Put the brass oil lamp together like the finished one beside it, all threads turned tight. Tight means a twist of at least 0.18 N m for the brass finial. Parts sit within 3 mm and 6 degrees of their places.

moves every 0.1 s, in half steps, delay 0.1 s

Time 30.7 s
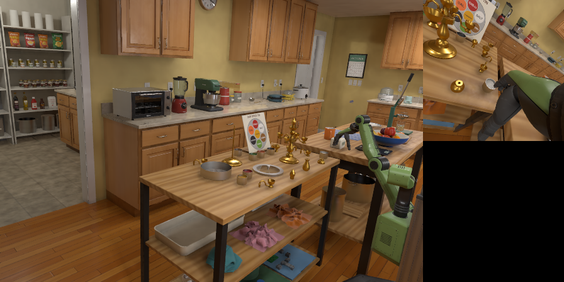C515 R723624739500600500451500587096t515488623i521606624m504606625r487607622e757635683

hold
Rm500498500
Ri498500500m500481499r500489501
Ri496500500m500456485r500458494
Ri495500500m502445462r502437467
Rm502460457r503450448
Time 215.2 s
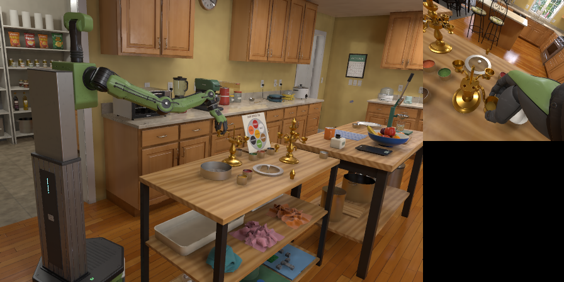C515 R519602708498597524572518433031t515523625i523568625m506568625r490543556e437562677

R513512500502492499500
R504510502
hold
hold
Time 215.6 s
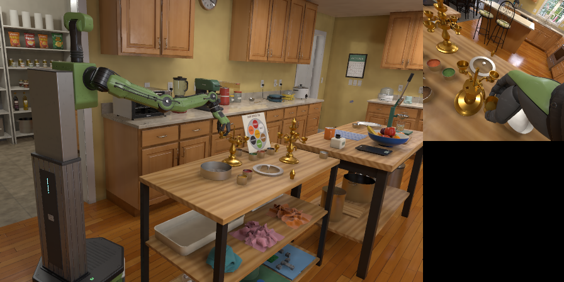C515 R523604708497597524576517438031t515523625i523568625m506568625r490543556e438559678

hold
hold
hold
hold
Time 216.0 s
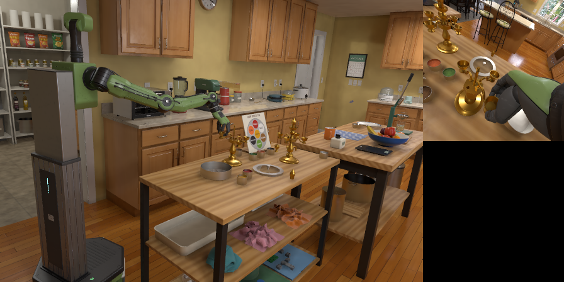C515 R522604708497597524576517438031t515523625i523568625m506568625r490543556e438560678

hold
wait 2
R499504498498498494500
R496510498497498490500
R496510501497498492500
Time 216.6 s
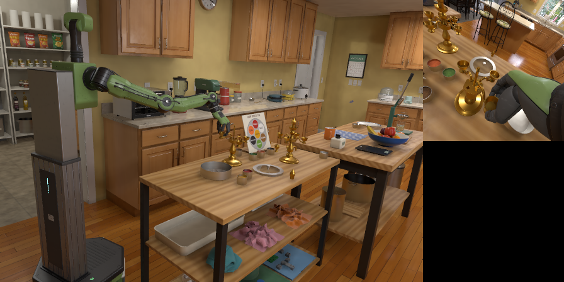C515 R522604708498597523577516438031t515523625i523568625m506568625r490543556e438561677

R498508501
R501504502
R502504499500500500500
R503500498t500513496
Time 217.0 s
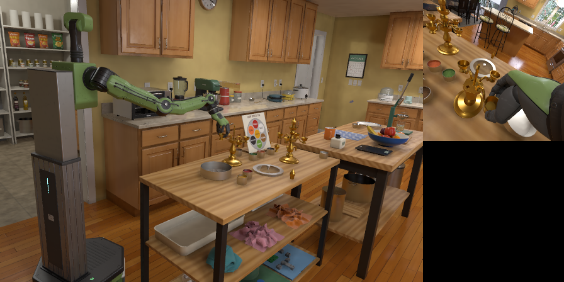C515 R522606708502597522578513439031t515523625i523568625m506568625r490543556e437564676

R505500496
R502504499499498496500
R496510501498498491500
R494508502
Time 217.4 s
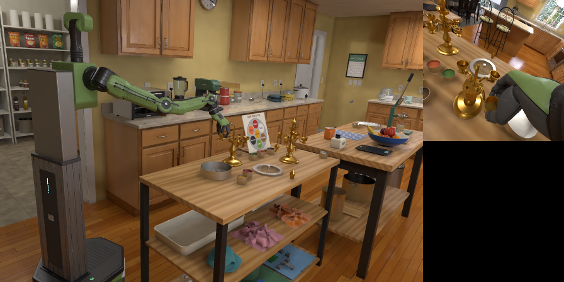C515 R523607707502597522578512439030t514523624i523568625m506568625r490543556e437564676

hold
hold
hold
hold
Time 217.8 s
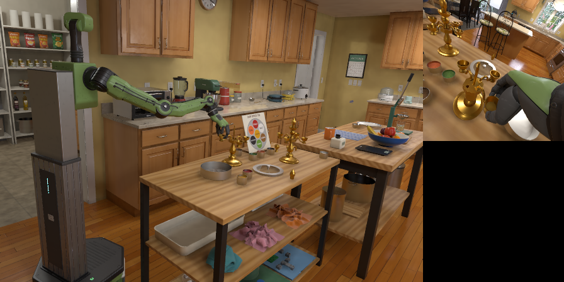C515 R522608707505597522579509439030t514523624i523568625m506568625r490543556e436567674

R499506498499500496500
R498512497498498491500
R496514498500498490500
R497510500500498493500
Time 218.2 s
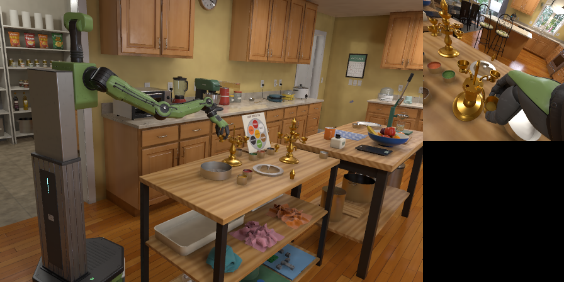C515 R522610707509597521580506440030t514523624i523568625m506568625r490543556e435569673

hold
hold
Rt502513498
hold
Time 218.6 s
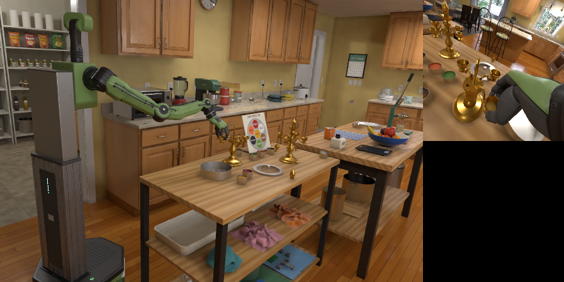C515 R522611707511597521580504441030t514523624i523568625m506568625r490543556e434571671

hold
Rt501509498i499496499m500495499
Rt500502500i500499500m500499500
R500500500t500499500i500501500m500501500
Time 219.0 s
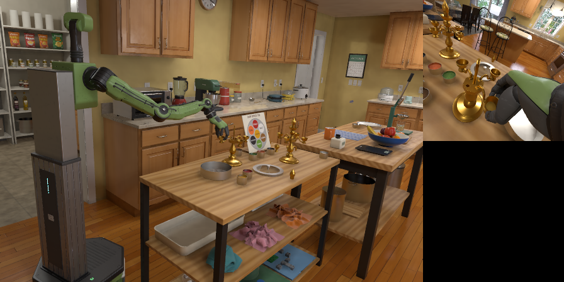C515 R522611707510597521580504441031t514523624i523568625m506568626r490543556e434571671

Rt500498500i500502500m500502500
Rt500497500i500504500m500504500
Rt500495500i500506500m500507500r500500501
Rt500488500i500512500m500513500r500498505
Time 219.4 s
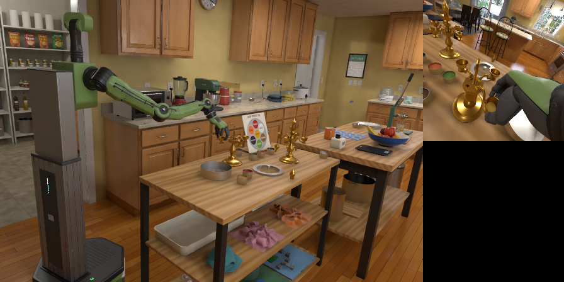C515 R522611707510597521580504441038t514519624i523572625m506572626r490543556e434571671

Rt501492500r500497506
Ri500507500m500506499r500498507
Rr500499505
hold
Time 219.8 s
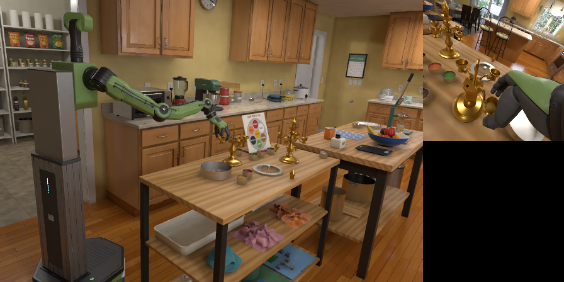C515 R522611707510597521580504441057t515511624i523583625m506583625r490540563e434571671

Rr500500502
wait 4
R498496501
R498482501500502500500
R500464500
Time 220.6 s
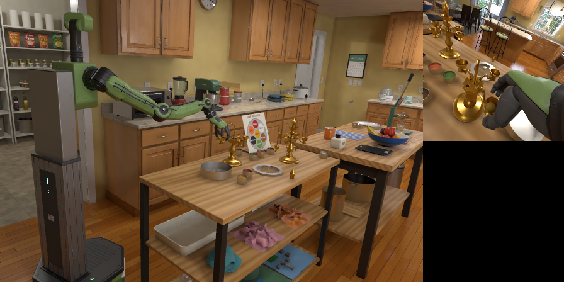C515 R522610707510597521580505441058t515510624i523583625m506583625r490540566e434571671

R500450500500502500500
R500452500
R500468500
hold
